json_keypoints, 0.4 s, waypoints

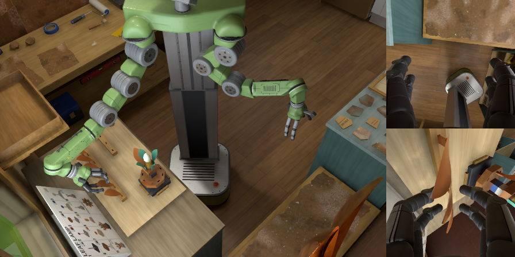R 527 -397 128, -4 66 -75, -56 61 56, 29, tips 18 -23 146, 18 23 146, -18 23 146, -18 -23 147. L 236 534 210, 9 19 -98, 77 -64 -6, 126, tips 18 74 147, 18 -74 147, -18 -74 147, -18 74 147. Base. Camera 1251 163 1540, -60 -8 -80, -6 100 -6
{"right": {"points": [531.8, -476.8, 218.3, 541.2, -412.3, 114.5, 513.4, -382.4, 142.4], "thumb": [18.5, -22.7, 146.3], "index": [18.4, 22.7, 146.3], "middle": [-18.4, 22.8, 146.4], "ring": [-18.4, -22.8, 146.6]}, "left": {"points": [225.7, 511.3, 327.2, 292.0, 487.0, 205.7, 179.9, 580.3, 213.8], "thumb": [18.4, 74.0, 146.6], "index": [18.4, -74.1, 146.5], "middle": [-18.4, -74.1, 146.5], "ring": [-18.4, 74.1, 146.5]}, "base": [0.0, 0.0, 0.000]}

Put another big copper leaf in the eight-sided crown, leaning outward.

{"right": {"points": [529.4, -473.7, 212.3, 538.3, -408.6, 109.1, 511.5, -379.8, 136.0], "thumb": [18.5, -21.7, 146.3], "index": [18.4, 20.7, 146.3], "middle": [-18.4, 20.8, 146.4], "ring": [-18.4, -20.8, 146.6]}, "left": {"points": [226.2, 511.4, 327.0, 292.6, 487.0, 205.6, 180.6, 580.4, 213.4]}, "base": [0.0, -0.1, 0.000]}
